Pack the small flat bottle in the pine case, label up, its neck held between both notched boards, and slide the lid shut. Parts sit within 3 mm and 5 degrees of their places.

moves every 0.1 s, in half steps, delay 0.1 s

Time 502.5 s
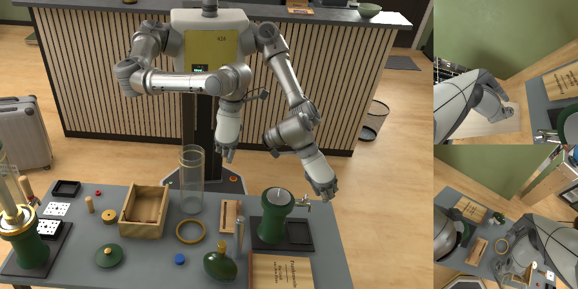C538 R517664453508590542478543412036t513514634i516586635m507547580r489544572e441625491 L587692434534593513460502592006t516465634i517433636m507453580r489457571e590680526

R482516483516534489500t500499500i500501500m500501500r500499500
R483518485514534489500t500497500m500500501
R483518485512534487500i499507500
R485516485510536488500
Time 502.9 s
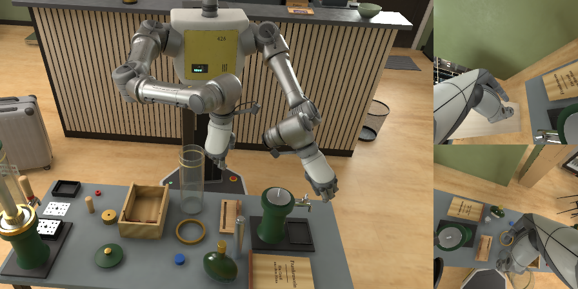C538 R514668449528582550461557428032t513518634i517584635m507547580r489543571e439630491 L587692434534593513460502592006t516465634i517433636m507453580r489457571e590680526

R485516487508536488500
R485516489506536491500
R487516488504538491500
R489516488504538491500
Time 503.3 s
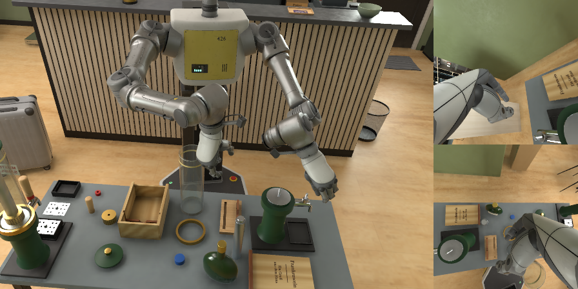C538 R512672445547576545449565444034t513516634i516586635m507547580r489543571e435634492 L587692434534593513460502592006t516465634i517433636m507453580r489457571e590680526

R490516490504538491500
R490514490502538491500
R490516490503538493500
R492514489501538494500
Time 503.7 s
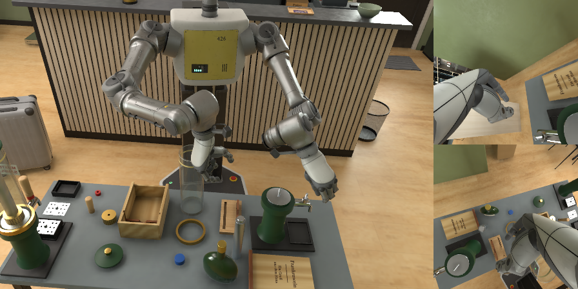C538 R511675442563571532440570461034t513516634i516586635m507547580r489543571e430639492 L587692434534593513460502592006t516465634i517433636m507453580r489457571e590680526

R494514491501538496500
R494512493501538496500
R494512493504540497500e497522505
R494514491504540497500
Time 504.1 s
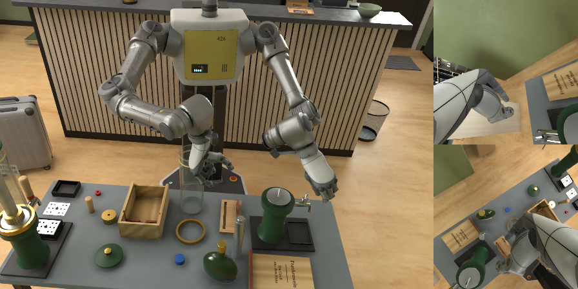C538 R510678439572568513434573480034t513516634i516586635m507547580r489543571e427643493 L587692434534593513460502592006t516465634i517433636m507453580r489457571e590680526

R496514491502538498500
R498512492502538498500
R498510492502538500500
R499510494504538499500
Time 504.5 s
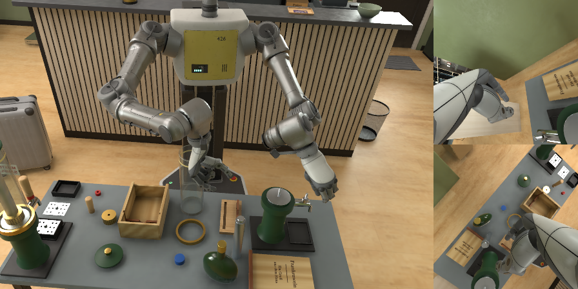C538 R509682435574567494433574501034t513516634i516586635m507547580r489543571e426646494 L587692434534593513460502592006t516465634i517433636m507453580r489457571e590680526

R499510494504538499500
R498512492504540499500
R500510492504540499500
R501510494506538499500
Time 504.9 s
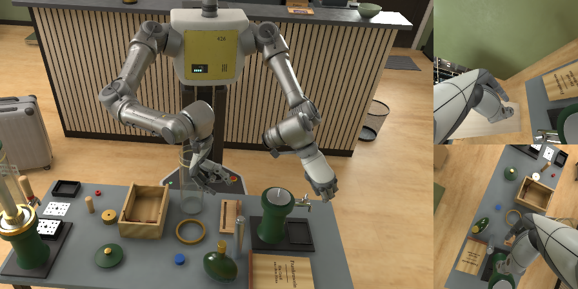C538 R509684433571567477436574519034t513516634i516586635m507547580r489543571e427648494 L587692434534593513460502592006t516465634i517433636m507453580r489457571e590680526

R501510494506538499500
R500510492506538499500
R500510492506538499500
R503508493506536499500
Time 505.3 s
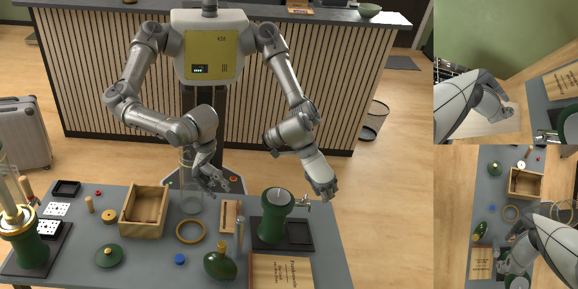C538 R509687430561568459446573542034t513516634i516586635m507547580r489543571e429648493 L587692434534593513460502592006t516465634i517433636m507453580r489457571e590680526

R502504498504522499500
hold
hold
R498498502500500500500
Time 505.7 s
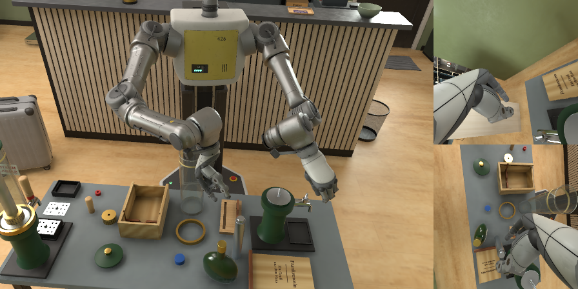C538 R509688428554569451455572552034t513516634i516586635m507547580r489543571e432649493 L587692434534593513460502592006t516465634i517433636m507453580r489457571e590680526

hold
R500500500502508500500
R502504498504524499500
R503506493505534497500
R502508491507538496500e531508500
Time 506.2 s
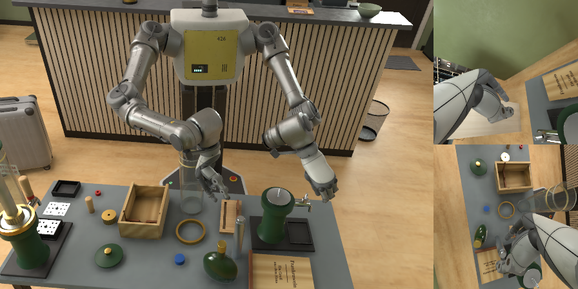C538 R509689427550569448459572557034t513516634i516586635m507547580r489543571e433649493 L587692434534593513460502592006t516465634i517433636m507453580r489457571e590680526

R502508491509538496500
R503510493509538496500
R502506491507538494500
R503506493507538494500
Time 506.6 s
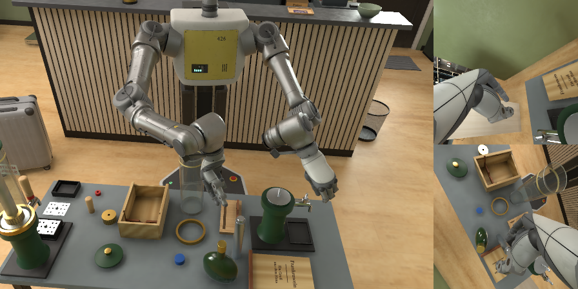C538 R509691425537572441479568570034t513516634i516586635m507547580r489543571e438650493 L587692434534593513460502592006t516465634i517433636m507453580r489457571e590680526

R503506493507538494500
R502508491509538492500
R502508491509538492500
R502506491509536492500
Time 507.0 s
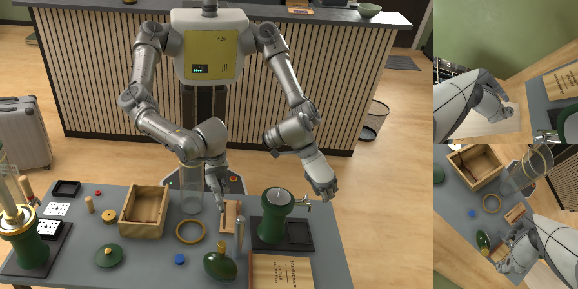C538 R509693422523574437503564577034t513516634i516586635m507547580r489543571e442650493 L587692434534593513460502592006t516465634i517433636m507453580r489457571e590680526

R502506491506536491500
R502506491506536491500
R502506491506538491500
R502504491506538489500
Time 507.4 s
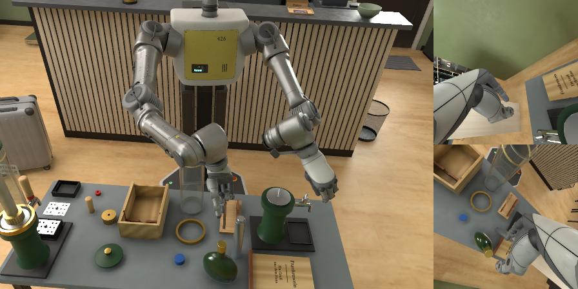C538 R509695420512577437524559577034t513516634i516586635m507547580r489543571e445650493 L587692434534593513460502592006t516465634i517433636m507453580r489457571e590680526

R503506493506536489500
R502506491506536489500
R502506491505536487500
R502504491505536487500
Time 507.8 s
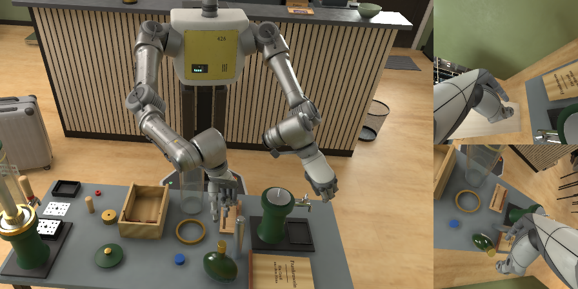C538 R510697417499580440552552568034t513516634i516586635m507547580r489543571e448650494 L587692434534593513460502592006t516465634i517433636m507453580r489457571e590680526

R500506492503536487500
R501506494503536487500
R501506494503536485500
R500504492503536485500
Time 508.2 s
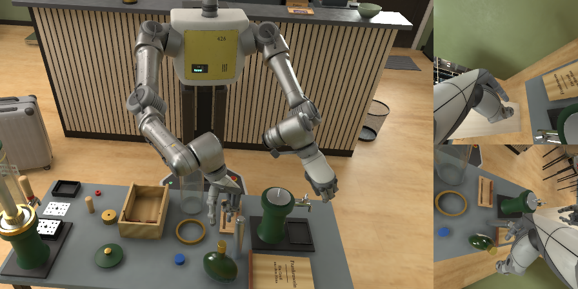C538 R510699415491583444573544553034t513516634i516586635m507547580r489543571e448652494 L587692434534593513460502592006t516465634i517433636m507453580r489457571e590680526

R500504492501536485500
R502506491499534484500
R501506494499534484500e495524505
R501506494501536484500
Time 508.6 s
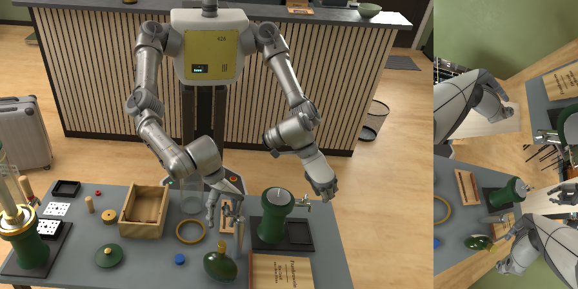C538 R511701413486585449588534532034t513516634i516586635m507547580r489543571e446655494 L587692434534593513460502592006t516465634i517433636m507453580r489457571e590680526

R503504493499536484500
R503504493497534484500
R501504494497534484500
R501506494496536482500
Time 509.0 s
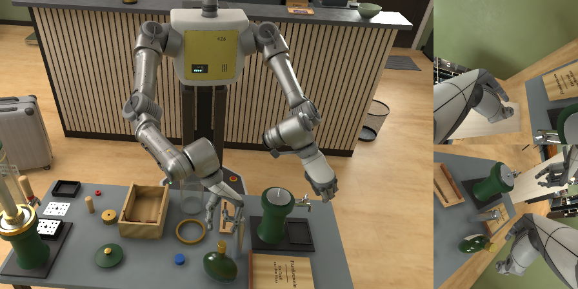C538 R511702411483586452597523508034t513516634i516586635m507547580r489543571e443660496 L587692434534593513460502592006t516465634i517433636m507453580r489457571e590680526

R501506494496536482500
R501504494494534483500
R501504494495534485500
R501504496493532485500
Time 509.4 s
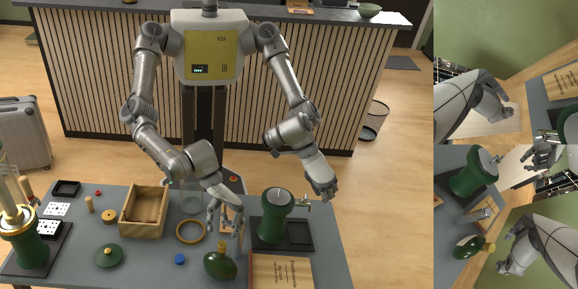C538 R511704409482588455598511482034t513516634i516586635m507547580r489543571e439664497 L587692434534593513460502592006t516465634i517433636m507453580r489457571e590680526

R502508498493526487500
R500518500496520491500
R500516502497512495500
hold
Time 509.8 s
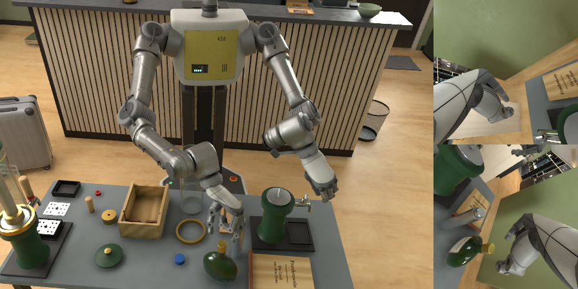C538 R512706407481588456593501463034t513516634i516586635m507547580r489543571e438667498 L587692434534593513460502592006t516465634i517433636m507453580r489457571e590680526

hold
R498498502500500500500
hold
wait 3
R497496507
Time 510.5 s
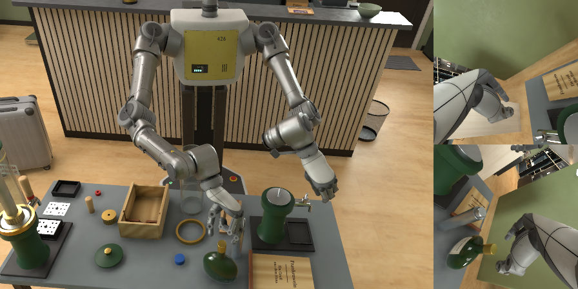C538 R512708407481588456592500461034t513516634i516586635m507547580r489543571e437668499 L587692434534593513460502592006t516465634i517433636m507453580r489457571e590680526

hold
hold
hold
R500508502t500502500i500498500
R500520502t501505500i500495500
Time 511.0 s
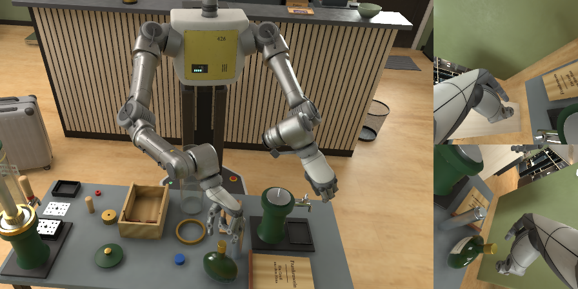C538 R511708408481588456592500461034t513516634i516586635m507547580r489543571e437668499 L587692434534593513460502592006t516465634i517433636m507453580r489457571e590680526

R500530502
R500532500i500495500
R498532502t500502500i500496500
R498528502t500502500i500496500
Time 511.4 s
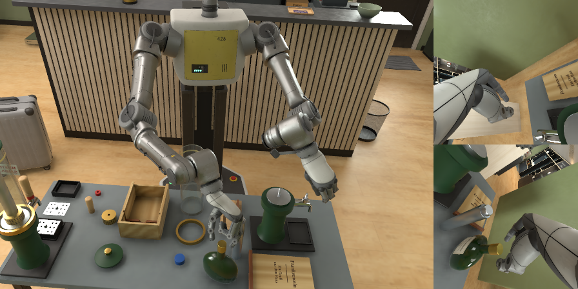C538 R512713407481588456592500461027t514521634i516581635m507547580r489543571e438671500 L587692434534593513460502592006t516465634i517433636m507453580r489457571e590680526

R498522502t500503500i500496500
R499514504t501503500i500496500
R499506504t501503500i500496500
Rt501503500i500496500
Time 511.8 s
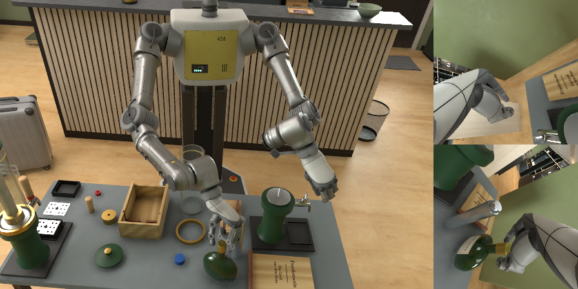C538 R512719407481588456592500461022t514523634i516576635m507547580r489543571e439673501 L587692434534593513460502592006t516465634i517433636m507453580r489457571e590680526

Rt501503500i500496500
Rt501503500i500495500
Rt501503500i500495500
Rt501503501i499500500
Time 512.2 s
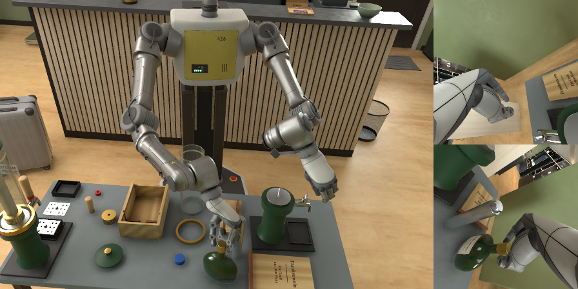C538 R512719407481588456592500461016t515527634i516572636m507547580r489543571e439673501 L587692434534593513460502592006t516465634i517433636m507453580r489457571e590680526

Rt501503501i500501500
Rt501504500
Rt501506500
Rt500502499i500497499
Rt501516495i502482495m500500498r500501498
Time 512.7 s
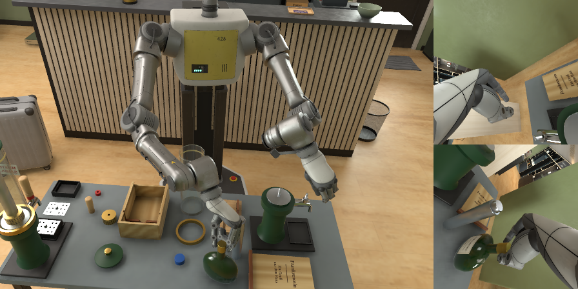C538 R512719407481588456592500461012t515532635i517573636m507547580r489543571e439673501 L587692434534593513460502592006t516465634i517433636m507453580r489457571e590680526

Rt503531487i505467487m500500496r500500497
Rt505541480i508459479r500500497
Rt505540480m500500497r500500497
Rt505540481m500500497r500500497
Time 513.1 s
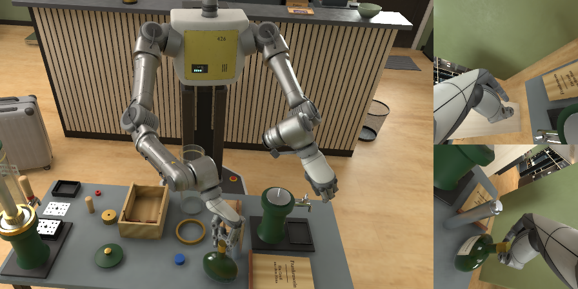C538 R512719407481588456592500461008t516534634i517570635m507547577r489543568e439673501 L587692434534593513460502592006t516465634i517433636m507453580r489457571e590680526

R501494504t505539481m500500497r500500497
R500480502t505539481m500500497r500501497
R499462504t505539481m500500497r500501497
R491438514t505539481m500500497r500501497e485490497
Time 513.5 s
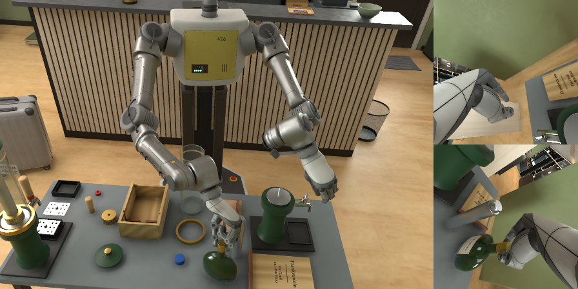C538 R511719407481588456592501461008t516534634i517570635m507547573r489544565e439673500 L587692434534593513460502592006t516465634i517433636m507453580r489457571e590680526

R476424531t505539481m500500497r500501497
R455428550500498500500t505539481m500500497
R440440565t505539481m500501498r500501499
R432456575500498500500t505539481m500501498r500502499
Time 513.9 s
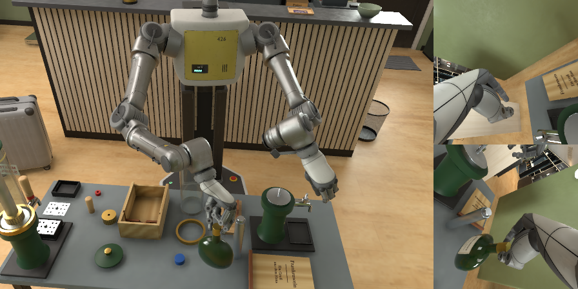C538 R506705414481587455592500462008t516534634i516570635m507547569r489545561e430672501 L587692434534593513460502592006t516465634i517433636m507453580r489457571e590680526

R430462578502496500500t505539481m500501499
R430466579502496500500t505539481
R428468580502494500500t505539481
R428472580502494500500t505539481
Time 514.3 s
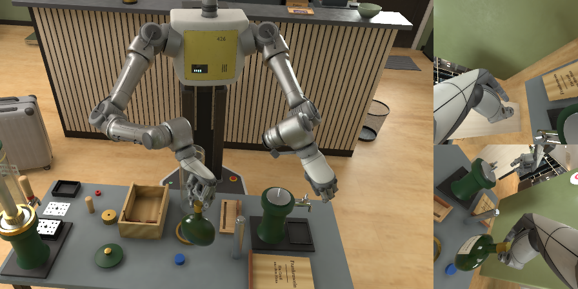C538 R491698430483587454593499464009t516534634i516570635m507548568r489547560e410675506 L587692434534593513460502592006t516465634i517433636m507453580r489457571e590680526

R428474580502494500500t505539481
R428476580502492500500t505539481
R429478582502492500500t505539481e418490549
R429480582500490502500t505539481
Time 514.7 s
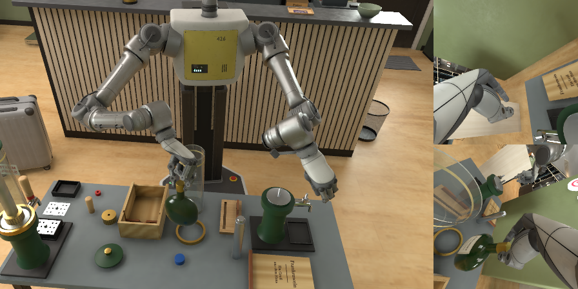C538 R476694446486587454595499469009t516534634i516570635m507548568r489547560e392676516 L587692434534593513460502592006t516465634i517433636m507453580r489457571e590680526

R429480582500490502500t505539481
R429484582502488500500t504539481
R429488582502488500500t504539481
R427492582502488500500t504539481
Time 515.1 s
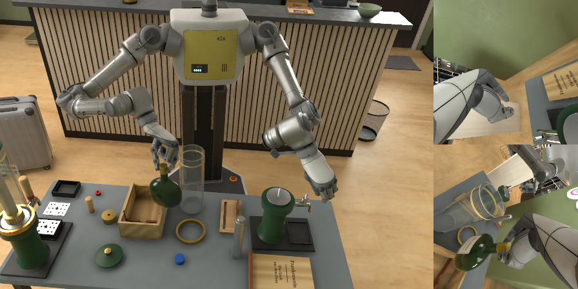C538 R463691461489587452597499476009t516534634i516570635m507548568r489547560e375673529 L586692434534593513460502592006t516465634i517433636m507453580r489457571e590680526

R429498582502488500500t504539481
R434508579502486500500t504539481
R441518569500486502500t504539481e445480589
R459524549500488502500t504539481e465490566
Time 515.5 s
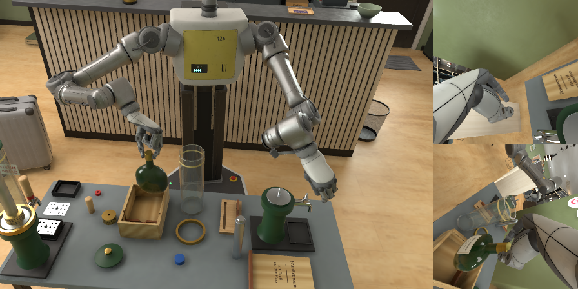C538 R449692477494587452599498485009t516534634i516570635m507548568r489547560e359669548 L586692434534593513460502592006t516465634i517433636m507453580r489457571e589680526

R477526527502492500500t504539481e484502540
R492518512t504539481e495506515
Rt504539481
Rt504539481
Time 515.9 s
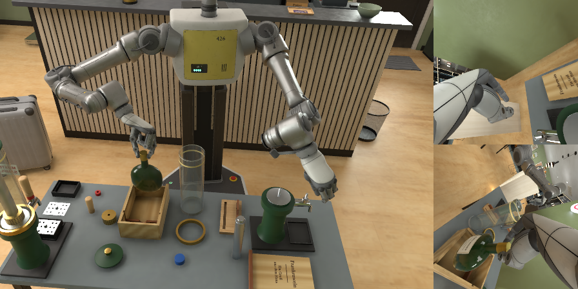C538 R443698484497588452600499491009t516534634i517570635m507548568r489547560e354668559 L586692434534593513460502592006t516465634i517433636m507453580r489457571e589680526

Rt504539481
Rt504539481
Rt504539481
Rt504539481
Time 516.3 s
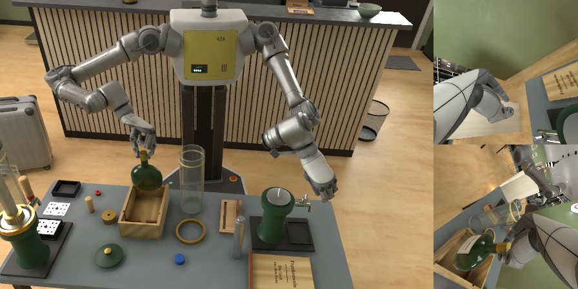C538 R443697484497588452600499491009t516534634i516570635m507548568r489547560e354668559 L586692434534593513460502592006t516465634i517433636m507453580r489457571e589680526

R504494501t504539481
R505494503t504539481
Rt504539481
Rt504539481
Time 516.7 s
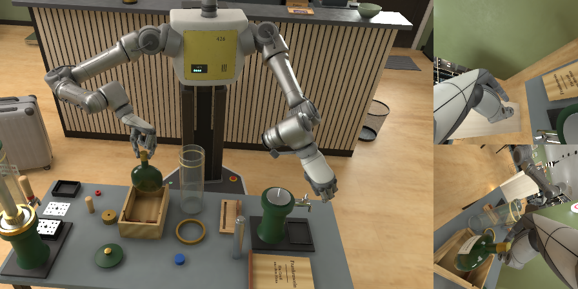C538 R443698484497588452600499491009t516534634i516570635m507548568r489547560e354668559 L586692434534593513460502592006t516465634i517433636m507453580r489457571e589680526

Rt504539481
R501498504498498500500t504539481
R499506506498494500500t504539481
R497520507500492500500t504539481
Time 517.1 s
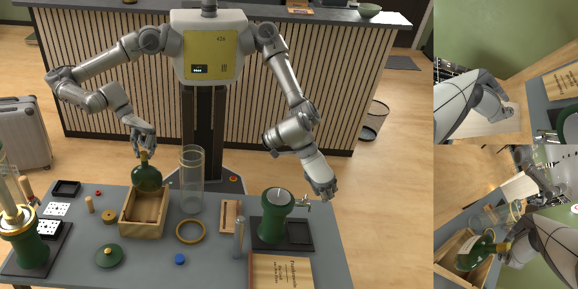C538 R443698484497587452600499492009t516534634i516570635m507548568r489547560e354669559 L586692434534593513460502592006t516465634i517433636m507453580r489457571e589680526

R499538506t504539481
R503550505t504539481
R503554504t504539481
R503548504t504539481
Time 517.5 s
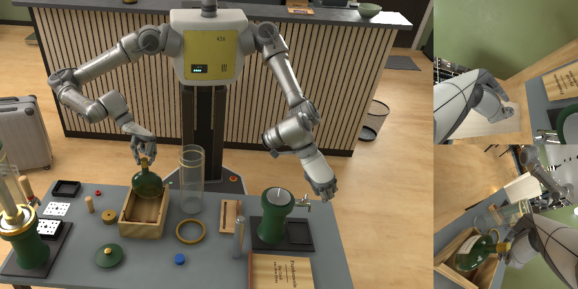C538 R442708484499588452600499495009t516534634i516570635m507548568r489547560e355673562 L586692434534593513460502592006t516465634i517433636m507453580r489457571e589680526

R501540506t504539481
R501526504t503539481
R501514504t503539481
R502504500t503539481
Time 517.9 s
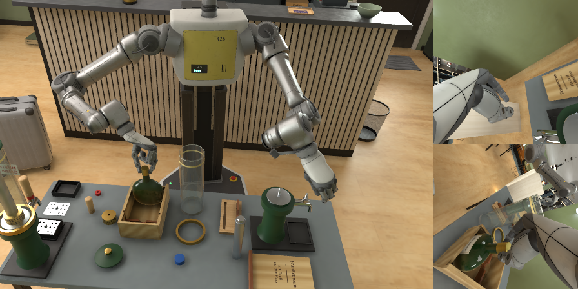C538 R442716484499588452600499495009t516534634i516570635m507548568r489547560e356678564 L586692434534593513460502592006t516465634i517433636m507453580r489457571e589680526

R502498491t503539481
R501494477t503539481
R499494465t503539481
R499496453t503539481
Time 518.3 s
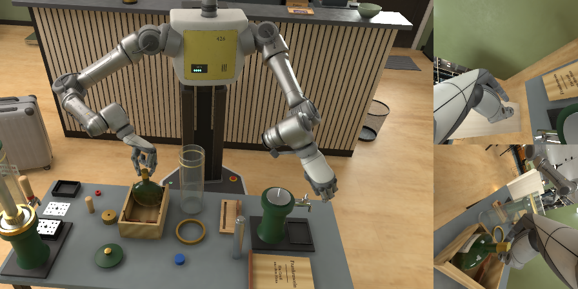C538 R442717481499588452600499495009t516534634i516570635m507548568r489547560e357679563 L586692434534593513460502592006t516465634i517433636m507453580r489457571e589680526

R499500445498500500500t503539481
R500508441t503539481
R500514439t503539481
R498522439496500501500t503539481
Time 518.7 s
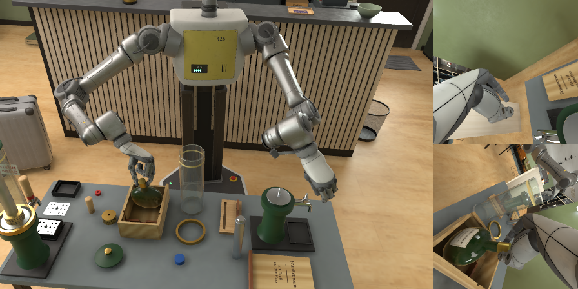C538 R442718468499588452600499495009t516534634i516570635m507548568r489547560e362681556 L586692434534593513460502592006t516465634i517433636m507453580r489457571e589680526

R498528441t503539481
R497534444t503539481
R497540447t503539481
R499544453t503539481
